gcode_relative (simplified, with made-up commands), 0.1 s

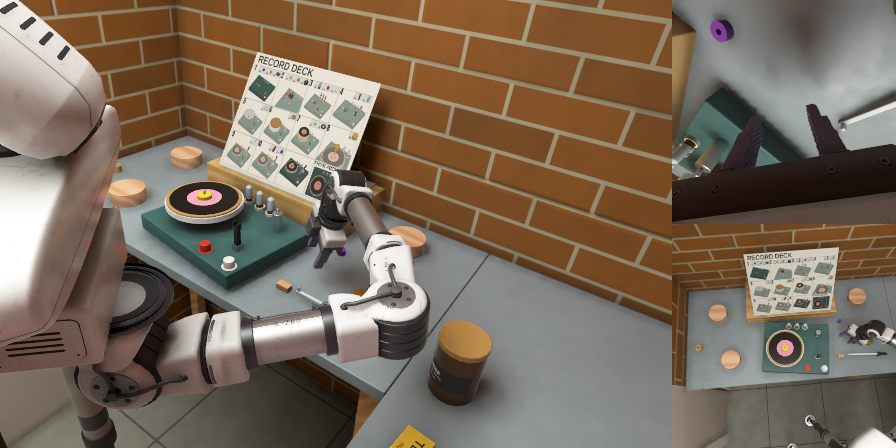R 576 405 67, -17 31 -93, 6 -94 -33, 51. Base. Camera 370 -495 719, 23 82 -52, 97 -22 8

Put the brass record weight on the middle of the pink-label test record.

G91 G1 X15.5 Y-18.0 Z-2.1 A-3.2 B-1.2 C-2.3 S51.3
